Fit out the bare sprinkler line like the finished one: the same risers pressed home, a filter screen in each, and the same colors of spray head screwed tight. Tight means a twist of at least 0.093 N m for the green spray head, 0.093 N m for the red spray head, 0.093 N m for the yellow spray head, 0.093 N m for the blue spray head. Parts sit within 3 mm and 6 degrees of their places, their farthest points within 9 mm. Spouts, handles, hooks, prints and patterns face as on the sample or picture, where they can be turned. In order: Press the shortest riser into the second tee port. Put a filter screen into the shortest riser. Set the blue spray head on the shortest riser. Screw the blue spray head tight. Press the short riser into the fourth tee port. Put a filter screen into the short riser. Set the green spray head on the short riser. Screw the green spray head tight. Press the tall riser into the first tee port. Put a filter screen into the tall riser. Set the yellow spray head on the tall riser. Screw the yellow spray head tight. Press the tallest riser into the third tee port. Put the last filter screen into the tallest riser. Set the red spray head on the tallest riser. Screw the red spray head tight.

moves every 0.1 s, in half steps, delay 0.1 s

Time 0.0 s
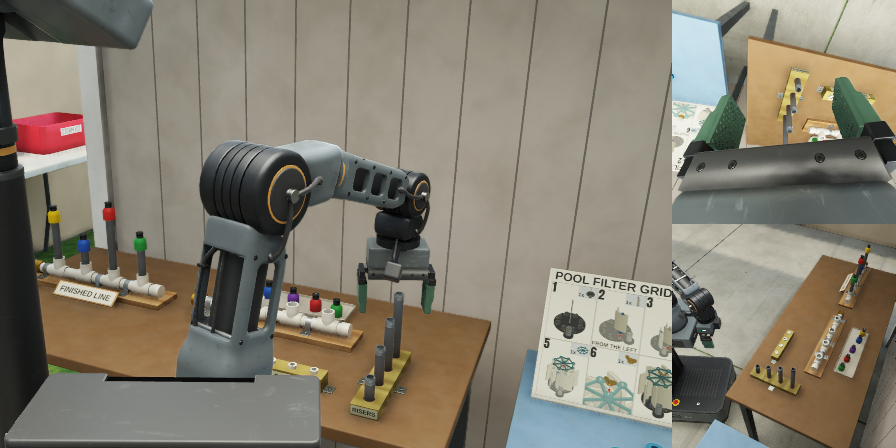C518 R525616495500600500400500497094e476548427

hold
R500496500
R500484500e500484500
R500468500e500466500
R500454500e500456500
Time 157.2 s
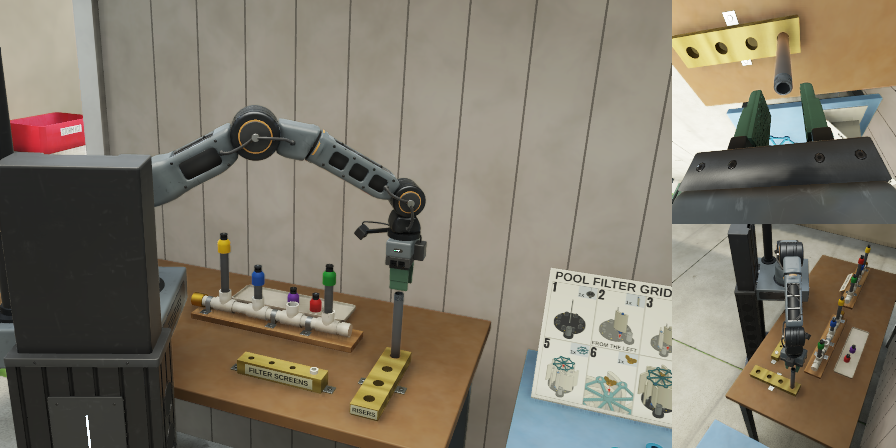C518 R538642578500600500532500595034e460559569

R500514500
R500530500
R498540500
R498540500
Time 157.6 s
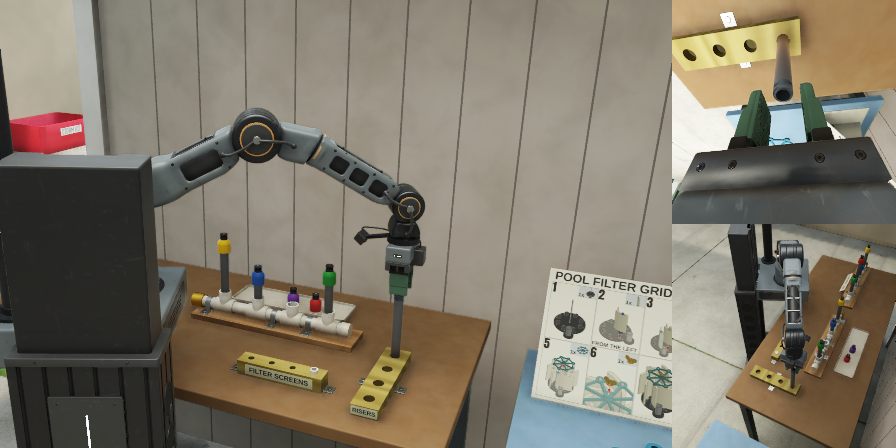C518 R538646578500600500532500595034e460561569

R498534500
R498526500
R500514500
hold
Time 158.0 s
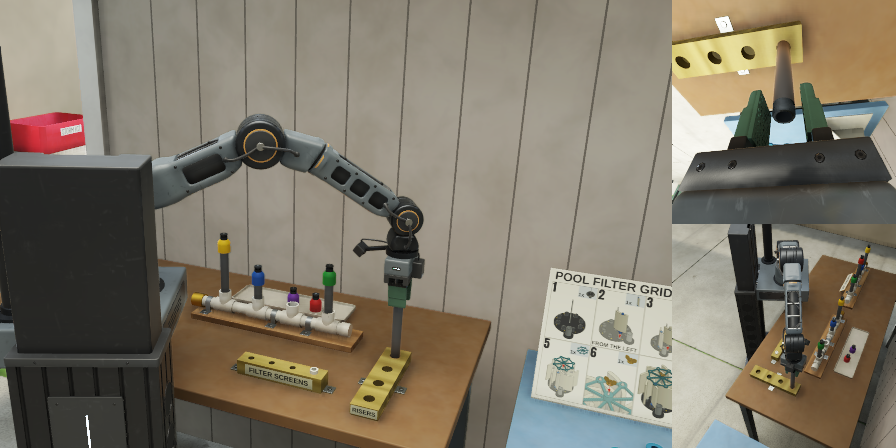C518 R537653578500600500532500595034e462564569

hold
R500498500498500500466
hold
R500500500
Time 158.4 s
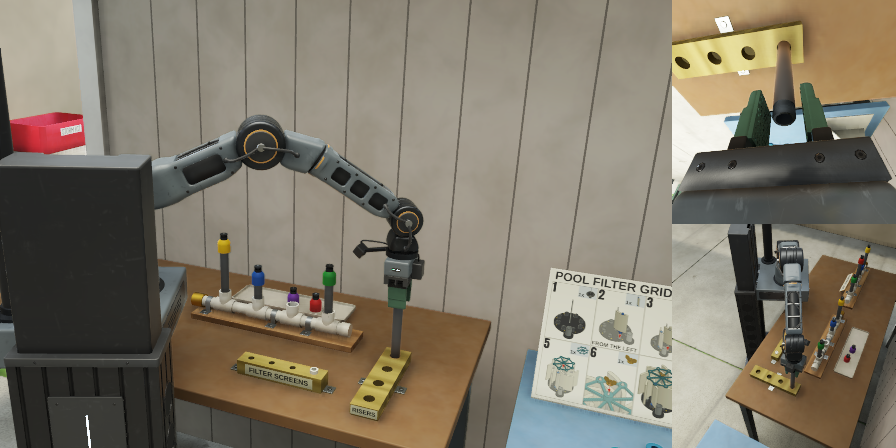C518 R537653578500600499532500595034e462564570

hold
hold
hold
hold
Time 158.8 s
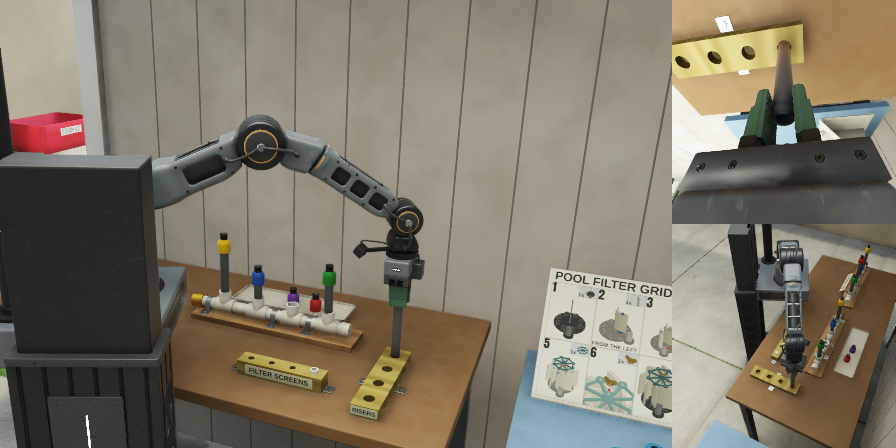C518 R537653578500600499532500595020e462564570

hold
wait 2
R500474500
R500446500
R500418500502500500500
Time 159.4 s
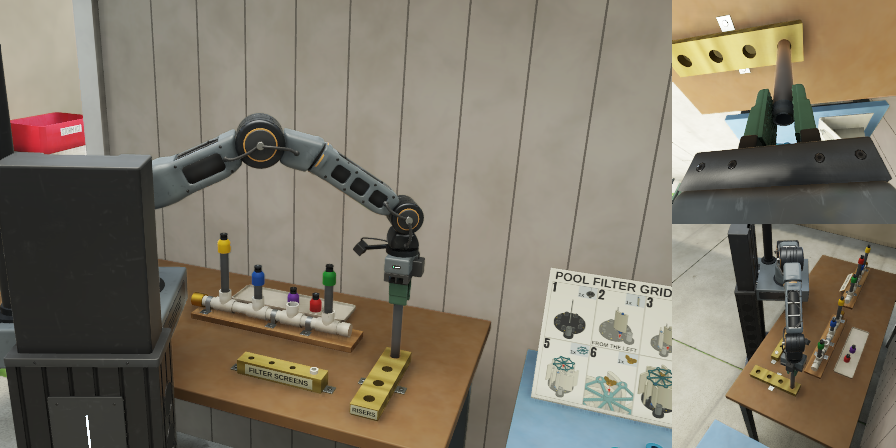C518 R537650578500600499532501595020e462563570

R496408502
R480408504500496500500
R455422508500488500500
R429446514500478500500
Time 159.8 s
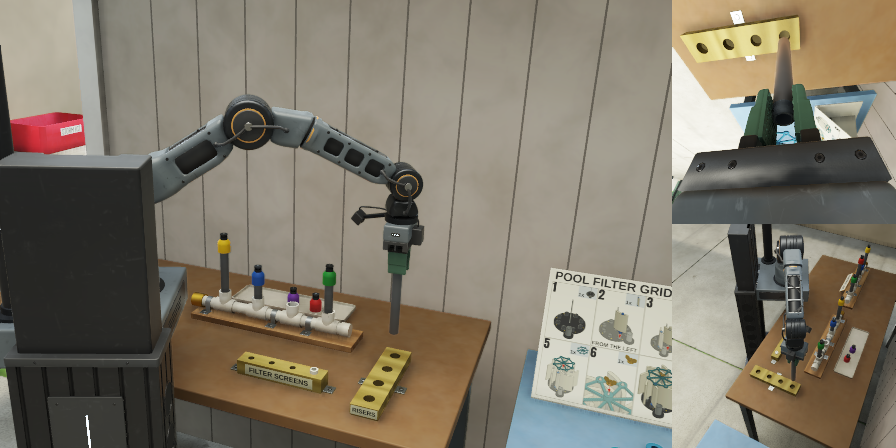C518 R534632579500600500530500595020e456554569

R410472519500468502500
R400488522500462502500
R398494524500462502500
R401496532500462500500
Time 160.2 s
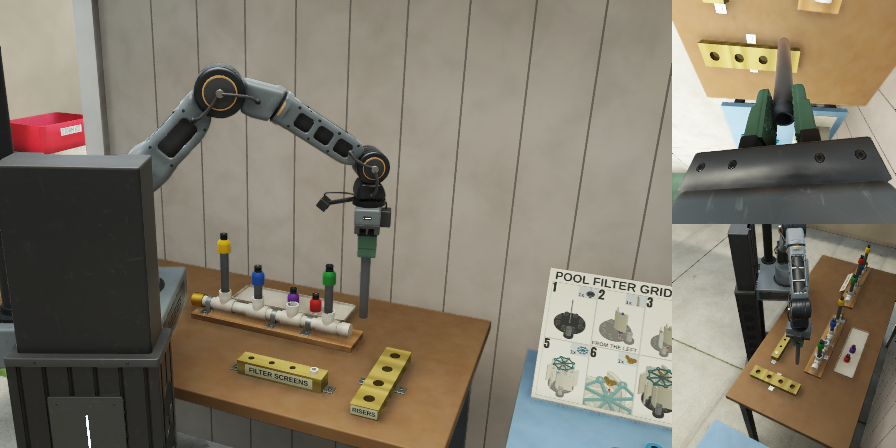C518 R516626583500600500507500600020e443539570

R406496542500462500500
R411496555500462502500
R418496563500462502500
R428496572500462500500
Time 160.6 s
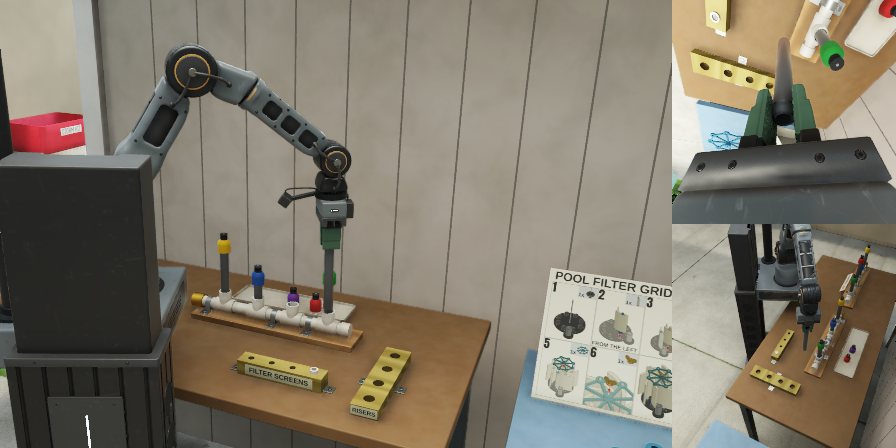C518 R496625592500600500480500598020e429530571

R435496579500462500500
R439496583500462502500
R445498582500464502500
R454510568500472500500
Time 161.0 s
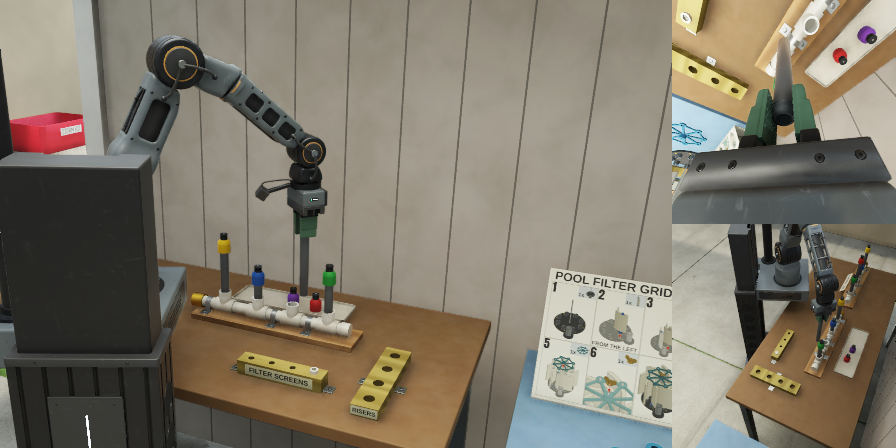C518 R483624609500600500454500589020e421527575

R466522551502480500500
R482530529502490500500
R495528512
R500516502
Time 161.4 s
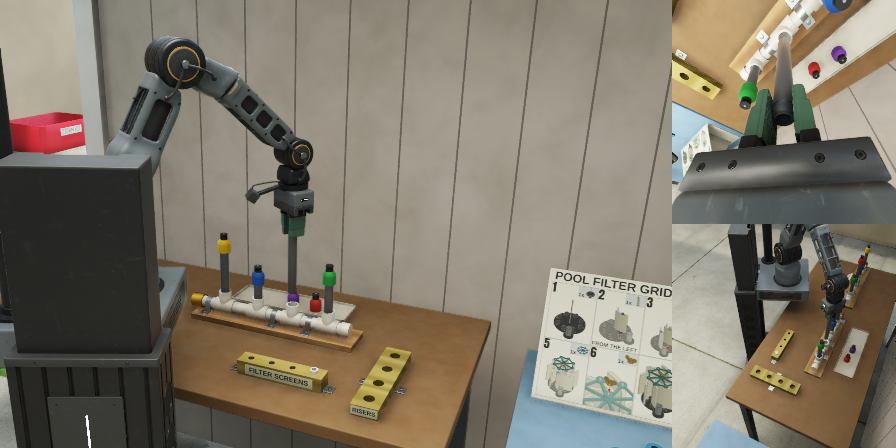C518 R477629618500600500443500582020e419528580

R500504500500500500500
hold
hold
R502516500
R502532500
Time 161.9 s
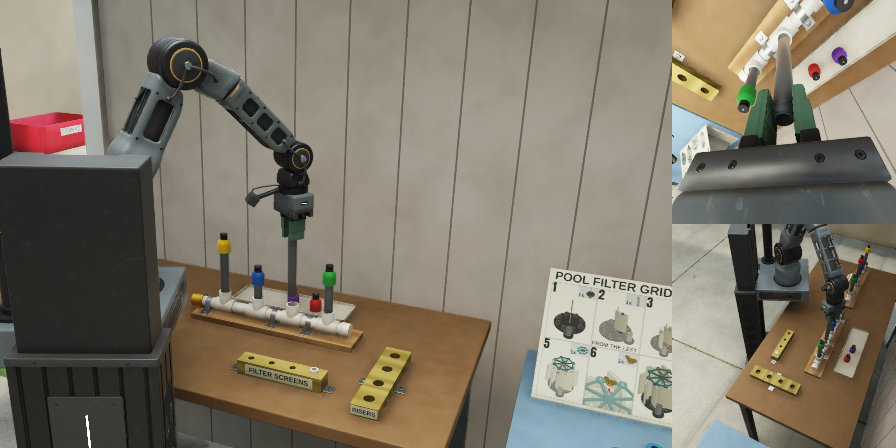C518 R477630618500600500443500582020e420528580

R502536502
R500530502
R500526500
R500526498
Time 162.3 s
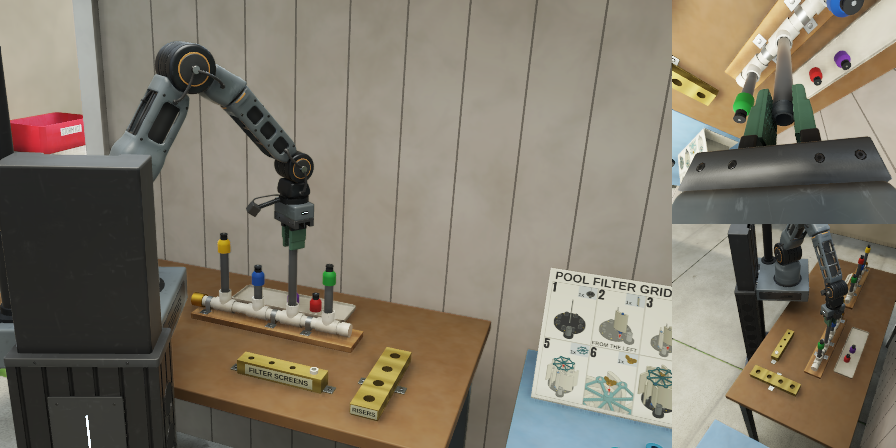C518 R477637618500600500443500582020e424530583

R500522500
R500516500
R500514500
R500520500
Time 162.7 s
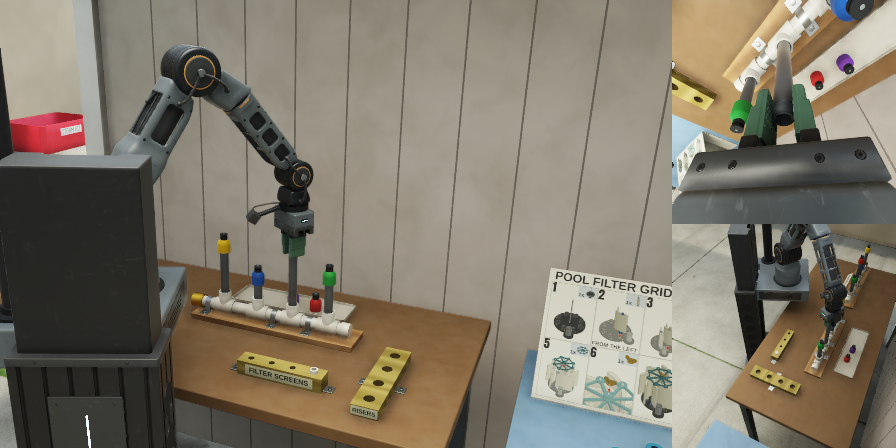C518 R477641618500600500443500582020e426532584

R500526500
R498530500
R498530500
hold
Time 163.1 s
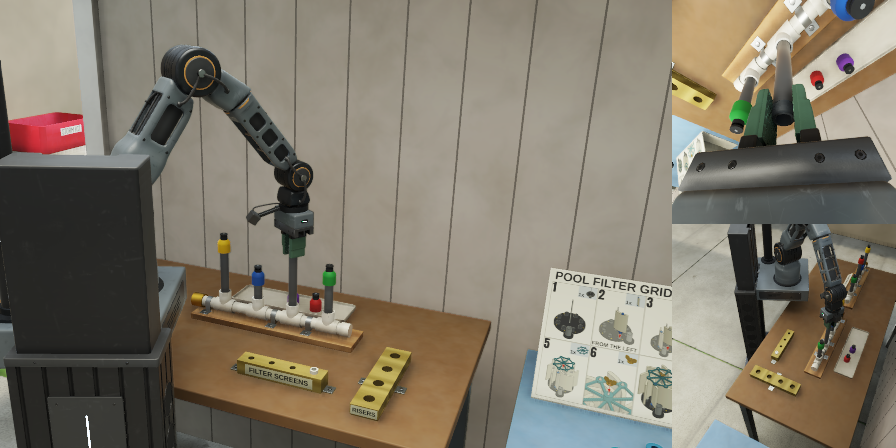C518 R477641618501600501443500582020e426532584

hold
R498516500
R498504500498498502510
R498500500
hold
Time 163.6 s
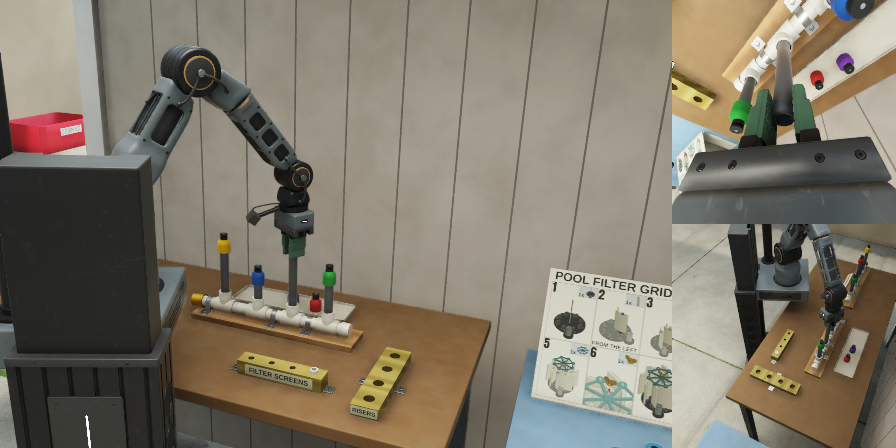C518 R477641618501600500443500582020e426532584

hold
hold
R502498500500500500500
hold
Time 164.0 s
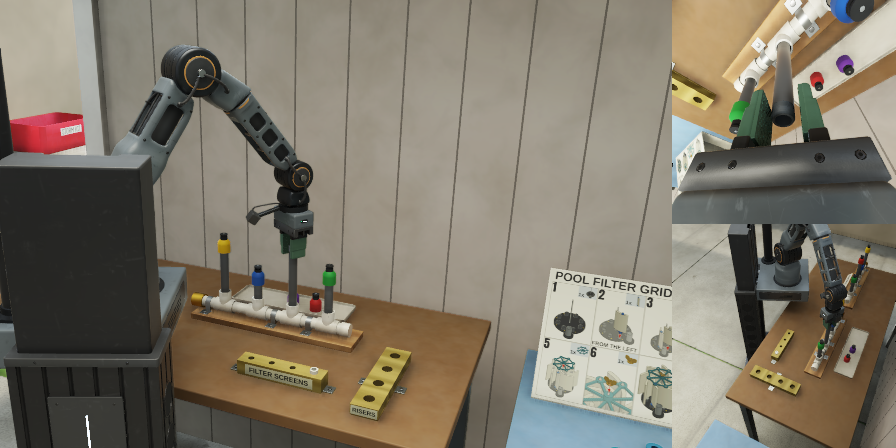C518 R477641618500600500443500582030e426532584

R500500500
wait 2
R500474500500498500500
R500448498500496500500
R503424492500492500500
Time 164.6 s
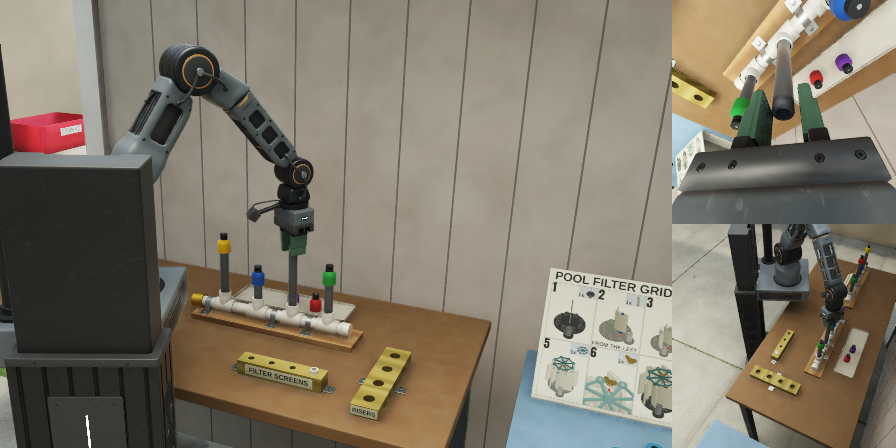C518 R477638618500600500442500582030e425531584

R506422480500490500500
R512454451500486500500
R517494421500482502500
R522528407500480502500
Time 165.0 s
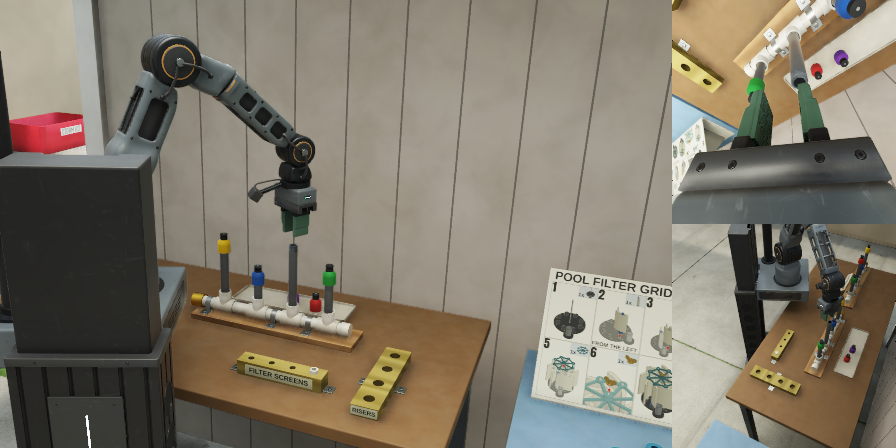C518 R478626611500600500435500576030e418527577

R522544407498480500500
R520554409498480500500
R519558411498478500500
R521564413500478500500
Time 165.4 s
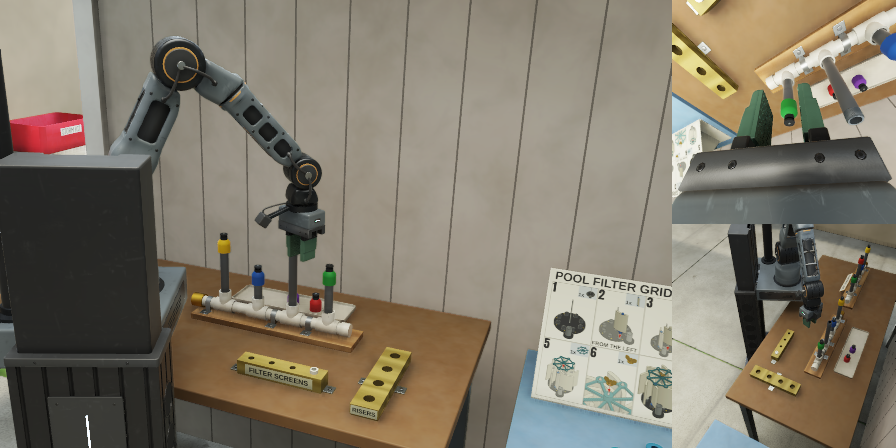C518 R483635591500600500425499566030e422527572

R519568415500480498500
R519570419498480498500
R518572423498478500500
R518574425498478500500
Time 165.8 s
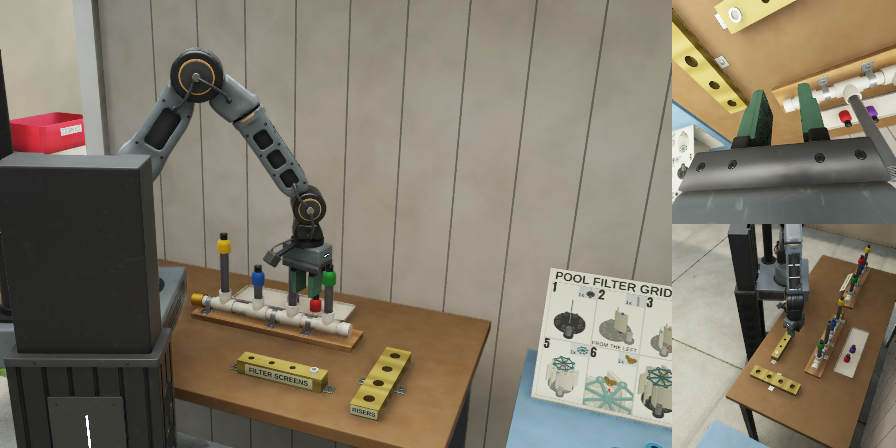C518 R487649574500600500416500554030e433532568

R518576425498480500500
R516576433500480498500
R513574445500482498500
R509570465
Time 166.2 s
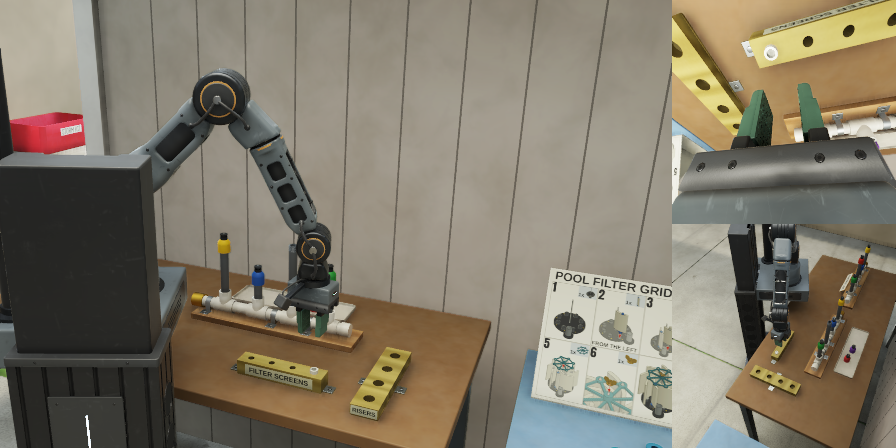C518 R491665559500600501409500540030e445541561

R506562480498496500500
R501548490
R500532496
R500516500
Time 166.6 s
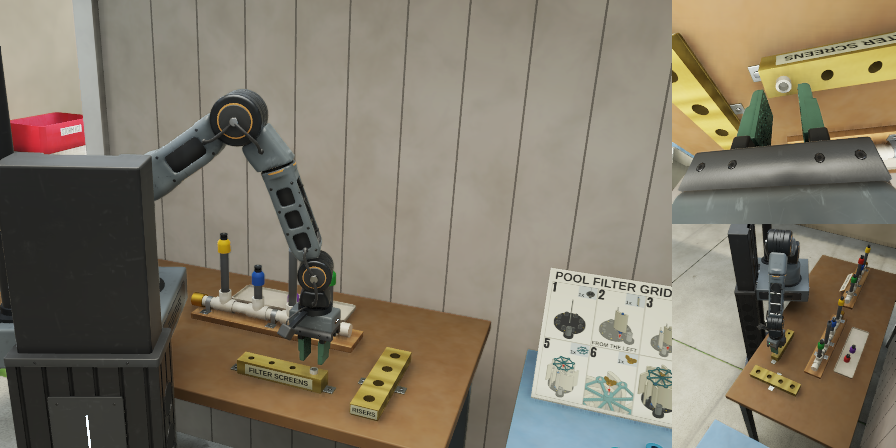C518 R492677555500600500407500537030e454550558

R500506502
hold
hold
R500514500
R502528500
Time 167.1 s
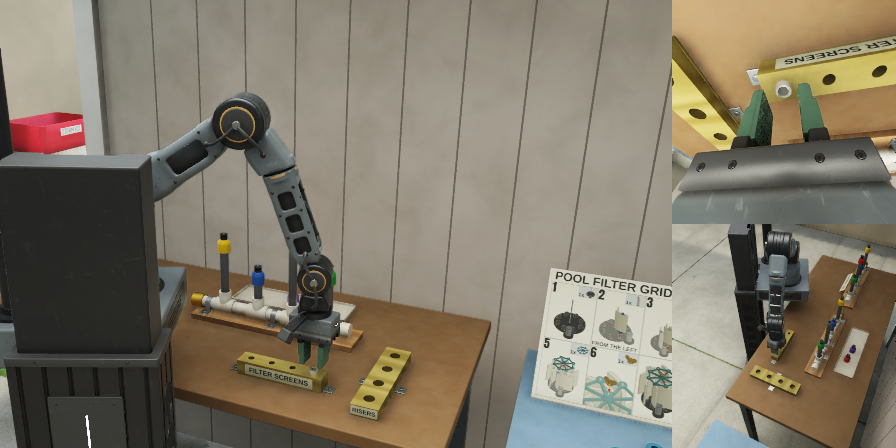C518 R492678555500600500407500537030e455552558

R502532502
R500524502
R500514500
R500504500
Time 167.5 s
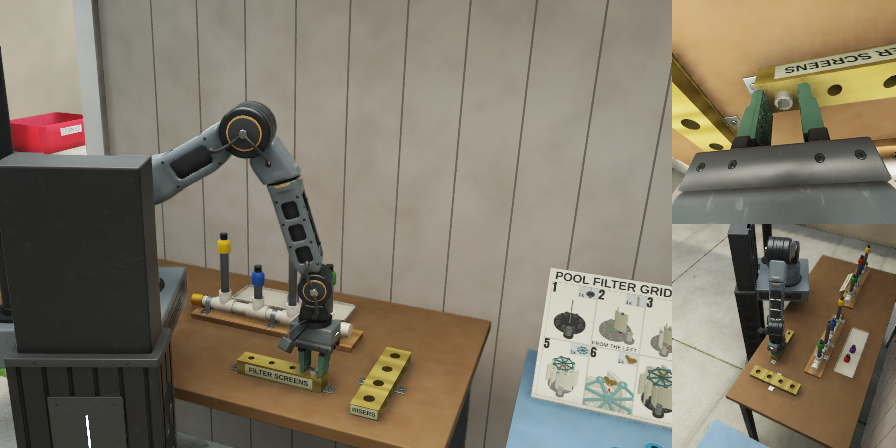C518 R492684555500600500407500537030e458556558

R500500500500500500485
hold
hold
hold
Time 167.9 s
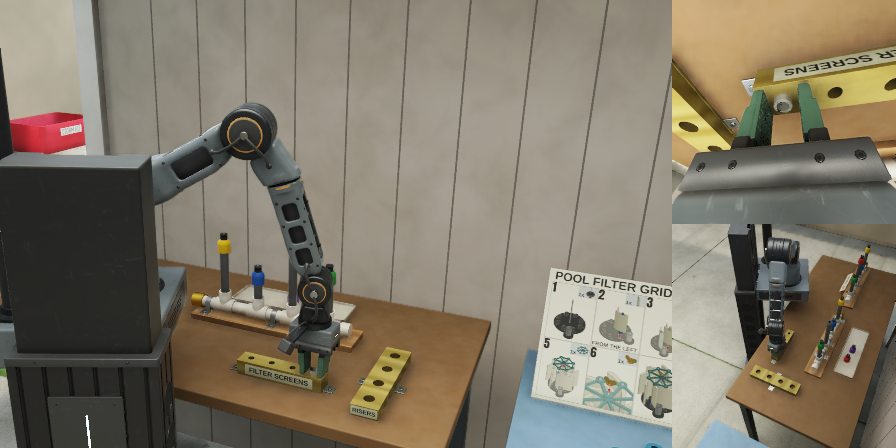C518 R492684555500600500407500537026e458556557

hold
hold
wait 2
R500472500
R500442500
